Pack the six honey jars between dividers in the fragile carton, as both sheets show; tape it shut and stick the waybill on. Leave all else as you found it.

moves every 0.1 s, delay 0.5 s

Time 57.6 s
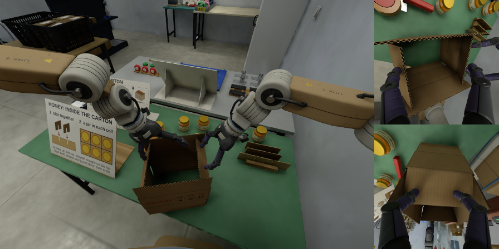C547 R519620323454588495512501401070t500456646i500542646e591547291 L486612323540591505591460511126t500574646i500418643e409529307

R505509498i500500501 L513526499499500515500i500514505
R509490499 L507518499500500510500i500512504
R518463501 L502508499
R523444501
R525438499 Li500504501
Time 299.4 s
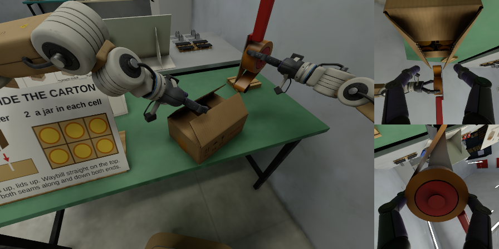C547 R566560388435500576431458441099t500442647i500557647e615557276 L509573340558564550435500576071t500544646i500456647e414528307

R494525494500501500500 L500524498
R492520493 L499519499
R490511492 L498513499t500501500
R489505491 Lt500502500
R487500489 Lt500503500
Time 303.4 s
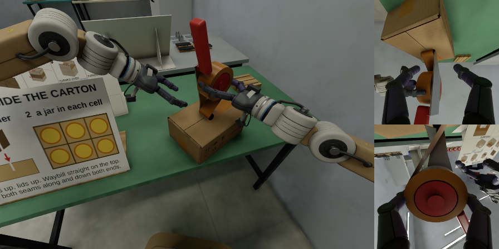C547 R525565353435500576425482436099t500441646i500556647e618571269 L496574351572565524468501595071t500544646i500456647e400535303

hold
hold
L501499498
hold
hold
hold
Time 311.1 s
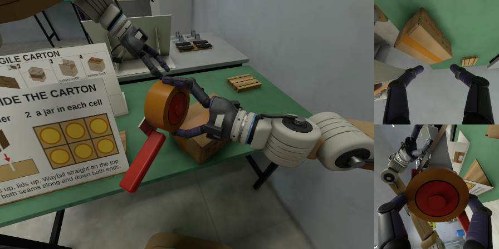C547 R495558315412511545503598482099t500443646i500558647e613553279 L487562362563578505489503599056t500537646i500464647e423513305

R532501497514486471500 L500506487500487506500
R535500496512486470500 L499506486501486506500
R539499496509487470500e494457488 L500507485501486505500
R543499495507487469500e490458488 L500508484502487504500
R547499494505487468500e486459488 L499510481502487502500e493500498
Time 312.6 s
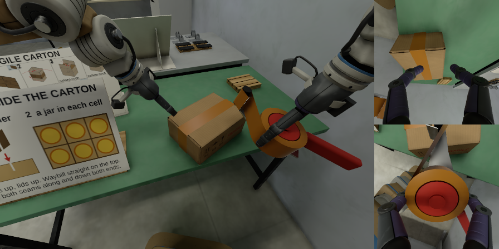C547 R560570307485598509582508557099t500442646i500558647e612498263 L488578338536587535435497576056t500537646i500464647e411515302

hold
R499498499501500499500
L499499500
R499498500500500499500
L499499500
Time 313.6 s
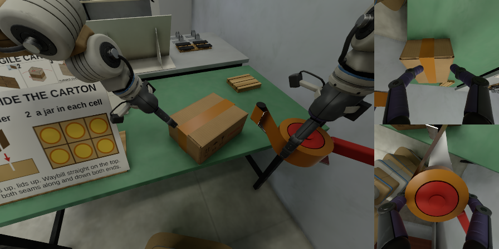C547 R570574305500600500582500557099t500442646i500558647e605492262 L488581332538587532435500576056t500537646i500464647e409518303

L500548499e502528507
L501546499e502530506
Re498500501 L502539501e503528505
L506526504
L510511507
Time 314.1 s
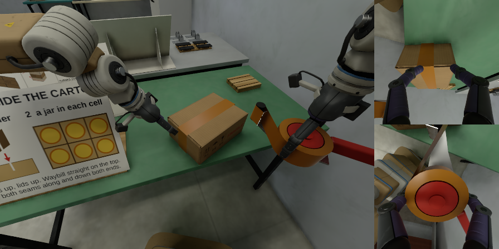C547 R570574305500600500582500557099t500442646i500558647e605492263 L488592332538587532435500576056t500537646i500464647e409523304

L513503507
L515500507
L516499506
L520497506
L524497507
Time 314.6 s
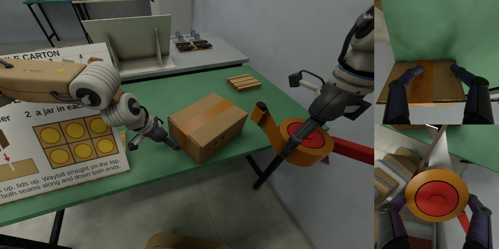C547 R570574305500600500582500557099t500442646i500558647e605492262 L490611334538587532435500576056t500537646i500464647e411536307

L529497508t500498500i500498500
L531497508i500497500
L532497508i500496501
L531498508t500497500
L532498508t500496500
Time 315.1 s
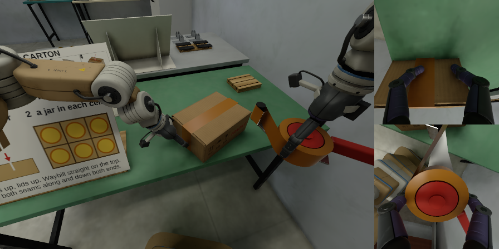C547 R570574305500600500582500557099t500442646i500558647e605492263 L498612338537587532435500576055t500538646i500466646e419537310

L531497507i500497500
L532497508t500496500
L530497508t500496500i500498500
L529497507
L525497506
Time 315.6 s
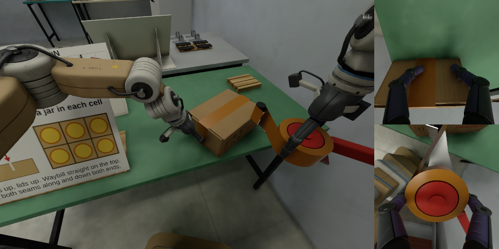C547 R570574305500600500582500557099t500442646i500558647e605492262 L512612342537587532435500576057t500538646i500464647e433538312

L518497503
L503493495501501499500e501493499
L490487488t500497499e487490503
L485475487t500500499i500501500
L488466489t500502500
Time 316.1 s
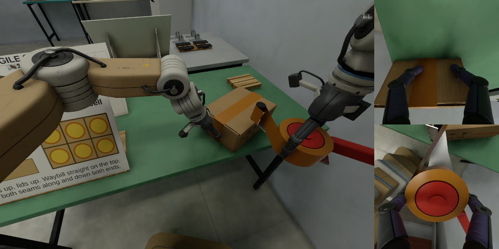C547 R570574305500600500582500557099t500442646i500558647e605492262 L526612347537587532434500576057t500537646i500463647e448539311

L493454494i500502500
L494452495
L495452496t500501500
L495451496
L496450496e500469491
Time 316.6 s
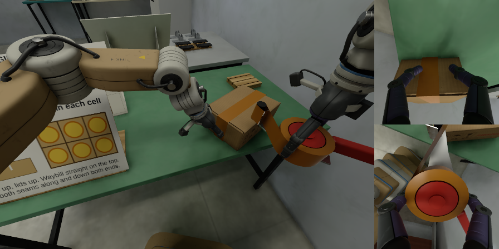C547 R570573304500600500582500557099t500442646i500558647e605492262 L525605343538586533435500576055t500534646i500462647e447534310

L496455496e501465488
L497470497e501475491
hold
hold
hold
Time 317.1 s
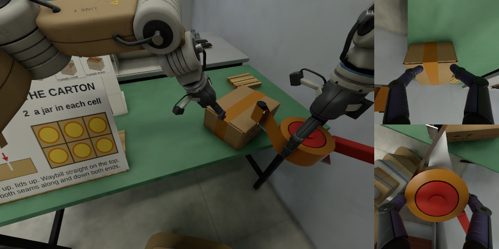C547 R570573304500600500582500557099t500442646i500558647e604492262 L523581341538586533435500576056t500536646i500464647e444520308

hold
hold
hold
L498498499
hold
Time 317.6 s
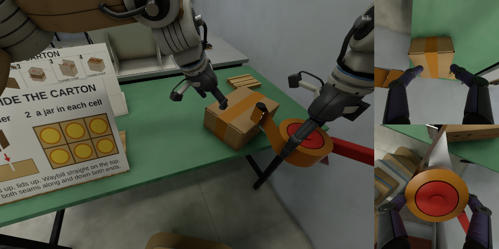C547 R570574305500600500582500557099t500442646i500558647e605492262 L522572341538587532435500576056t500536646i500464647e444511305

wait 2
L486479497500501501500t500488500i500512500e490486494
L472459496e479472487
L465449494499501501500t500488500i500513500e474465481
L465450493t500497499i500505498e475467479
L465449494500500500500t500489497i500516495e475468476
L468453494501499499500t500497499i500505498e477474477
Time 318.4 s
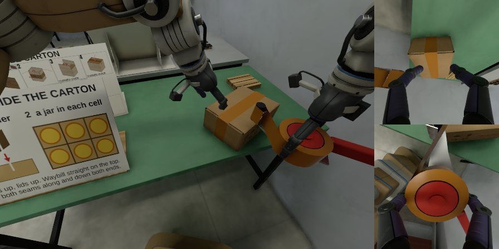C547 R570574305500600500582500557099t500442646i500558647e605492262 L522572341538587533435500576056t500536646i500464647e443511305

L480470496500499499500t500490497i500515496e487485485
L492488497t500500501i500500501
L499498499t500493498i500510497
Lt500505503i500491504
Lt500505502i500492503
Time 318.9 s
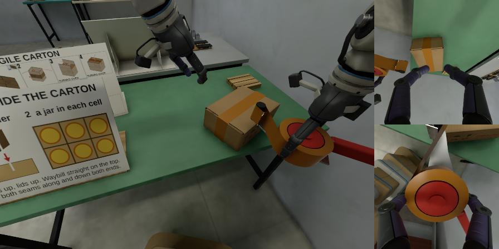C547 R570574304500600500582500557099t500442646i500558647e605492262 L508552339537587532436499577030t500524646i500477646e430495295

B501501506
B504501517
B508501531
B512501543
B515502555
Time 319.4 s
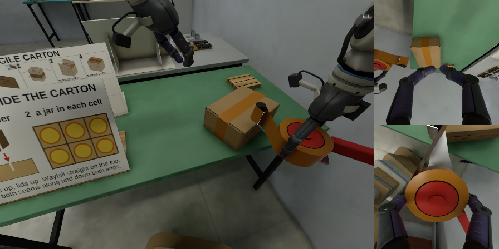C547 R570574305500600500582500557099t500442646i500558647e605492262 L501542338538587532435500576008t500515644i500490643e427491291

B517503564
B518503571
B519503575
B521504580
B522504581
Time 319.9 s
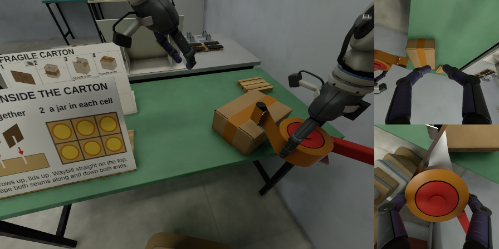C547 R570574305500600500582500557099t500442646i500558647e605492263 L501542338538587533435500576023t500521646i500481646e427491291

B521504581
B519504576
B518503570
B516502560
Rt500526500 B514502552
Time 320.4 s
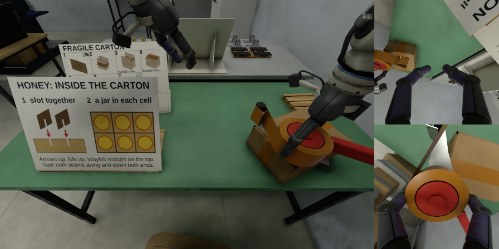C547 R570574305500600500582500557099t500442646i500558647e603492267 L501542338538587533435500576023t500521646i500481646e424491290

B511502540
B507501527
B503500514
hold
hold
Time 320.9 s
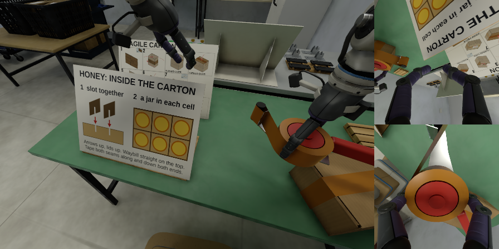C547 R570574304500600500582500557099t500442646i500558647e605492262 L501542338538587532435500576023t500521646i500481646e427491291

hold
hold
hold
hold
R494504498500493500500 L482494517498491492500
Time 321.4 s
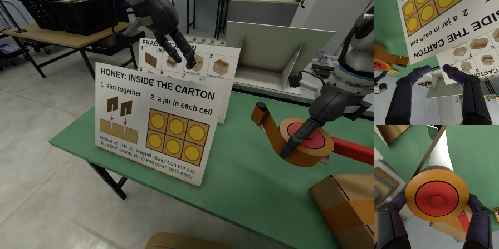C547 R570574304500600500582500557099t500442646i500558647e605492262 L501542338538587532435500576023t500521646i500481646e427491291

R489511497500486500500 L464489535495483484500
R485515497500483499500 L453490544493479480500
R485515496500483500500 L451492544494479480500
R487515496500483500500 L451493542495479481500
R489516496500484500500 L452494539496480481500
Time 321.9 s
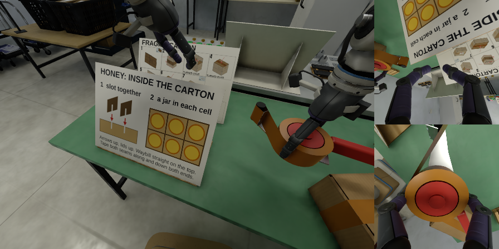C547 R570574305500600500582500557099t500442646i500558647e605492262 L501542338538587532435500576023t500521646i500481646e427491291

R492524497501489500500 L452496538497480481500
R494533498501494500500 L450498538498480481500
R497539498 L451500537499480482500e475522496
R499542498 L451500536500481483500e478521495
R501542498 L450501534501481483500e480522496
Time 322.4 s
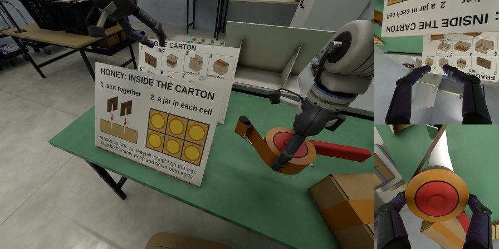C547 R564582303500600500563500577099t500442646i500558647e603495267 L480537359552576540418530549023t500521646i500480646e408501293

R501540498 L449503534502481482500
R501530499 L450505533503482483500
R501520499500500501500t500519501i500467499 L451507533504482483500
R501509499t500507501i500489501 L451511533505482483500
Rt500499500i500501500 L453517531505482483500
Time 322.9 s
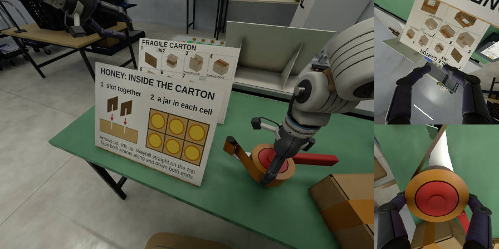C547 R561600303501600500554500584099t500442646i500558647e601504275 L455537379558559556421559519023t500521646i500480646e394513291

Rt500497500i500503500 L457527529506483483500
Rt500495500i500505500 L466537526506484483500
Rt500489500i500513500 L478548519505487484500
Rt500492501i500511500 L490556511503491485500
Rt500494500i500506500 L500561501501494486500e504538501
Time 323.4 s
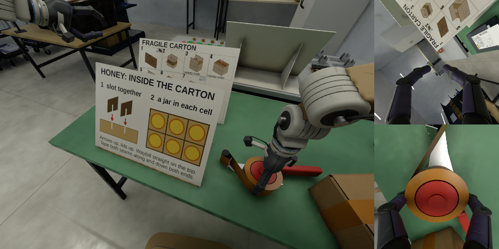C547 R561616303500600500554500584100t500441646i500558647e601514280 L428541398552539576440580499024t500521646i500480646e385526289

Rt500498500 L506561494499496487500
L510561488498497488500
R500497499 L511559484497498489500
R500490499 L512559479495499490500
R500480499 L512553478495499490500
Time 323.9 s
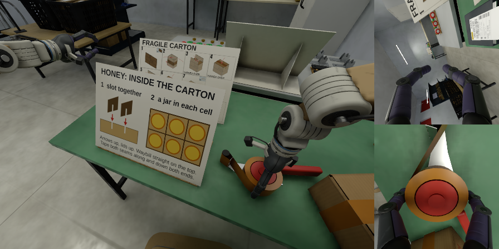C547 R562615303500600500554500584120t500432646i500569647e601514280 L411559410540521589464593493024t500521646i500480646e384545290

R501468499 L508532485497499494500
R501461499 L503511493
R501455499e497472484
R500454499
R500454498 L501498499
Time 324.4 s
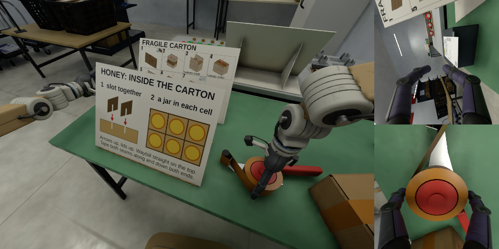C547 R561614303500600500554500584126t500429646i500572647e601513280 L415594405538517591487598487024t500521646i500480646e385562287

R501457499
R501473499
R501489499
R501498499
hold
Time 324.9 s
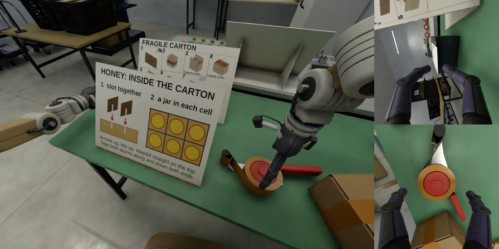C547 R561594303500600500554500584126t500429646i500572647e602501272 L416603401539517591493598484024t500521646i500480646e385567285

hold
hold
L502497499
R502499499
hold
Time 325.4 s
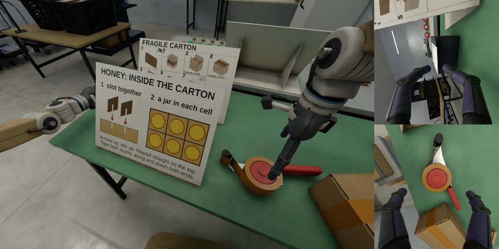C547 R561583303500600500554500584126t500429646i500572647e602495267 L416603402539518591493598484024t500521646i500480646e386567285

L501497498
hold
hold
L505502509500501499500t500498499i500503499
L510505519t500490497i500514495
L512504522t500497499i500505499
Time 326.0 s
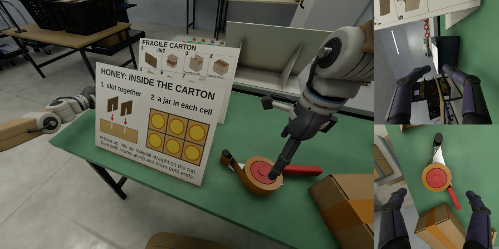C547 R562583303500600500554500584126t500429646i500572647e602495267 L417602402539518591493598484024t500521646i500480646e386567285

L509500517t500490497i500514495
L505498508t500500501i500500501
L503497502t500493498i500510497
Lt500505503i500491504
Lt500500502i500498503
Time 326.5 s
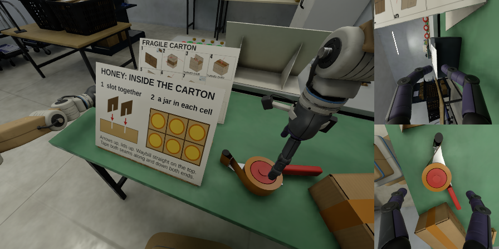C547 R562583303500600500554500584126t500429646i500572647e602495267 L419604407540517590494599484011t500515644i500487644e390569289

Lt500500502i500493503
Lt500496500
Lt500495500
Lt500496500
Lt500496500
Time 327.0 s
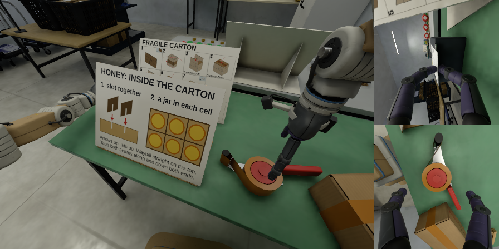C547 R562583303500600500554500584126t500429646i500572647e602495267 L421604410540517590494599484001t500511644i500493643e396570293

Lt500499499i500503499
Lt500493496i500514495
Lt500498501i500504501
Li500499502
Lt500495497i500508496
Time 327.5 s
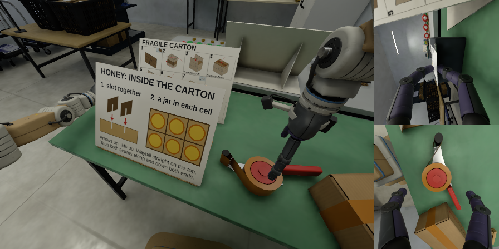C547 R562583303500600500554500584126t500429646i500572647e602495267 L421604410540517590494598484005t500508646i500487646e396570293

Lt500486491i500522487
Lt500481487i500530480
Lt500482489i500528483
Lt500481489i500529483
L500497497
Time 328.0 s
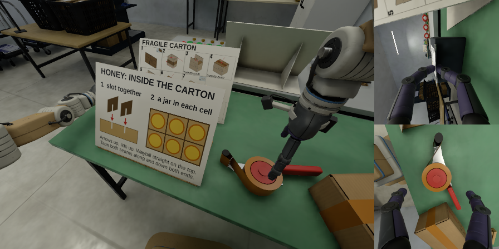C547 R562583303500600500554500584126t500429646i500572647e602495267 L421604410540517590494598484000t500505646i500490647e396570293

hold
hold
hold
L500489497
L500479497
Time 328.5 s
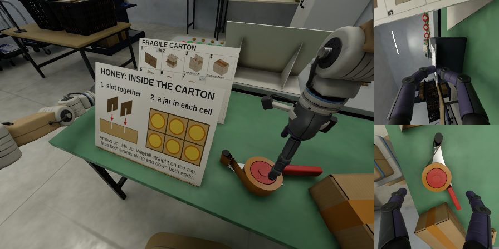C547 R562583303500600500554500584126t500429646i500572647e602495267 L421604411540517590494599484000t500503644i500492645e397570293

L498471497e488483499
L497466498e488480499
L495461498e487478498
L494455497
L492452497
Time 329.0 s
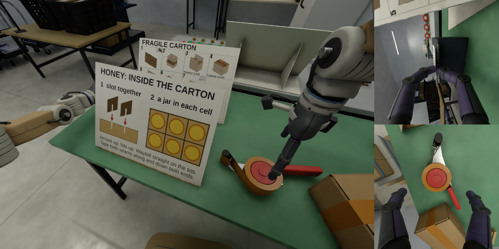C547 R562583303500600500554500584126t500429646i500572647e602495267 L421602410539517590494598484000t500503644i500493645e396569293

L493457496
L496471497
L499487498
hold
hold
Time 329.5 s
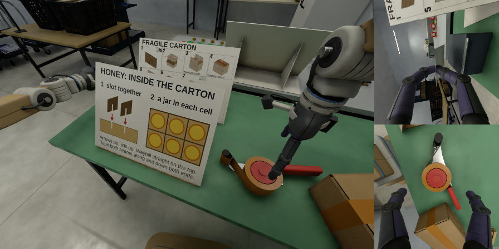C547 R562582303500600500554500584126t500429646i500572647e602495267 L418583410539517590494598484000t500503644i500493645e387558291

R507499504499513501500t500506500i500494500 L492479494502503498500
R514498510497527502500t500512500i500488500 L485460488502506496500
R517498513496533503500t500512500i500488500 L489452485502509495500
R518499513496533503500t500508500i500489500 L502455484501510494500
R518499513495534503500t500505500i500489500 L516457483500512494500
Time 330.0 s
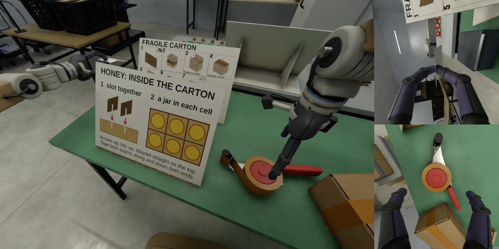C547 R562582303500600500554500584126t500429646i500572647e602495267 L416574409539517590494598484000t500503644i500493645e384553289

R518498512495533503500t500504500i500489500 L529460483499514495500
R518497512496532503500t500505500i500489500 L542462482498515496500
R518497511496530503500t500507500i500489500 L552466481498516497500e509485510
R517497510497527503500t500508500i500488500 L558471481497515499500e512485512
R515497509497525503500t500508500i500488500 L560476481497515500500e514485515
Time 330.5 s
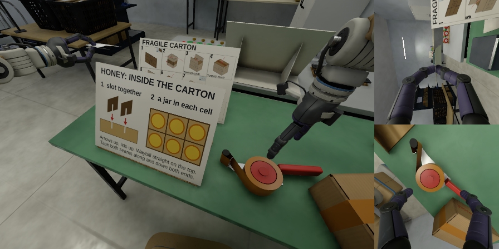C547 R569582309494600495587508549098t500442646i500557647e605498269 L414555404552511585500599487000t500503644i500493645e380547286

R514497508497522503500t500508500i500488500 L561480480497514501500
R513497508498520503500t500508500i500490500 L561482479497513502500
R513497508498518503500t500507500i500495500 L562485477497513504500
R513497507498517503500t500511500i500496500 L561488476497512505500
R513496507499517504500t500508500i500499500 L561489474497512506500
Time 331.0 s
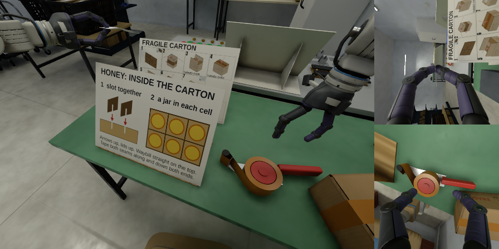C547 R577581315484598493599515496072t500452647i500540647e609503270 L438539395572511568501598482000t500503644i500493645e382540288

R512496507499516504500t500506499i500489498e503501499 L561491472498511506500
R512496507499515504500t500505500i500499500e500498499 L561493470498511507500
R512496508499515503500t500508498i500491497 L558495469498510508500e528481513
R513496508499515503500t500502500i500504501 L557497467499509508500e529480511
R514495508500515504500 L557498465500509509500e532482511
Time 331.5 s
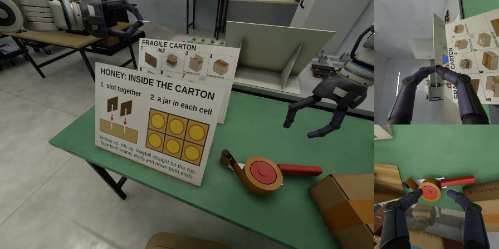C547 R583580320476597495590520462048t500465647i500529647e612506270 L470532384585519549491597478000t500503644i500493645e390534295

R514495508500515504500t500498501 L557501463500509510500e536484511
R515495508500515504500 L555501463500508510500e538483509
R516495509500516504500i500501500 L554504461501508510500e539482506
R517494510501517505500 L553504460502507510500
R519493511501518505500 L553505459502506510500
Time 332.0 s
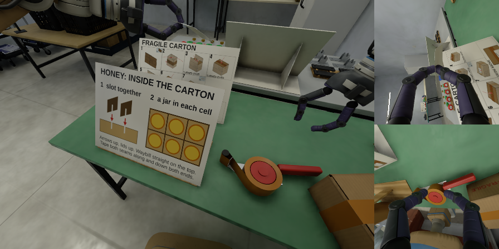C547 R589579325469595500575524438034t500473646i500524646e614507268 L501531368589532533474594478000t500503644i500493645e402525302

R522493512501519505500 L553504460502504509500
R526492514501521506500 L554502461501503508500
R528492513501522506500 L551499464501502507500
R519495508501515504500 L531498478
R506497502501506501500 L511498490
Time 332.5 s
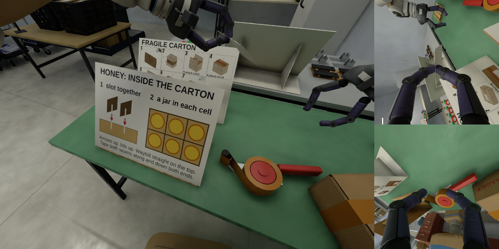C547 R598576331462592510551530420040t500471646i500528647e617509267 L529533349585548521455588484000t500503644i500493645e421516305

L498498499500500500500
hold
hold
hold
hold
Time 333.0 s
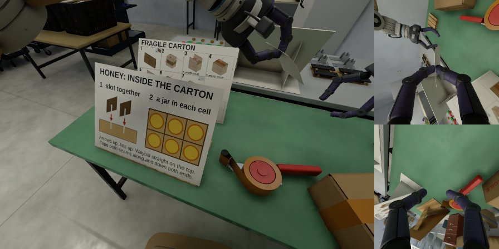C547 R609574338459588523521534408040t500471646i500528647e619512267 L552535334580557519444582487000t500503644i500493645e444508303

R497498498 L497499499
R495498498
L497499499
L498499499
hold
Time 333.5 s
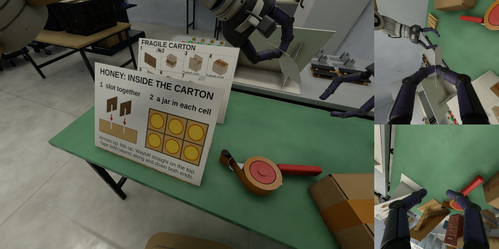C547 R609573338460588524522534409040t500471646i500528647e620512267 L552534334580557519444582487000t500503644i500493645e445508303

hold
B500499500
B497493497
B493483492
B488473486
B483464482
